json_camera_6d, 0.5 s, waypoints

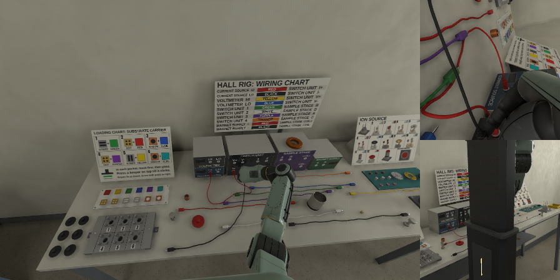R 183 199 949, -8 14 99, -100 3 -9, 0, tips 19 44 149, 22 70 151, 8 54 76, -13 51 67. Base. Head 86 42. Camera 841, 0 -74 -67
{"arm": {"position": [0.183, 0.199, 0.949], "rotation": [0.039, 0.990, -0.138, -0.996, 0.027, -0.088], "gripper": 0.000, "thumb": [0.019, 0.044, 0.149], "index": [0.022, 0.070, 0.151], "middle": [0.008, 0.054, 0.076], "ring": [-0.013, 0.051, 0.067]}, "base": [0.000, 0.000, 0.000], "head": [1.499, 0.732]}

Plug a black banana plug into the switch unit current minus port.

{"arm": {"position": [0.183, 0.197, 0.953], "rotation": [0.036, 0.990, -0.137, -0.996, 0.025, -0.082], "gripper": 0.000, "thumb": [0.022, 0.052, 0.146], "index": [0.022, 0.061, 0.148], "middle": [0.008, 0.054, 0.076], "ring": [-0.013, 0.052, 0.067]}, "base": [0.000, 0.000, 0.000], "head": [1.499, 0.732]}
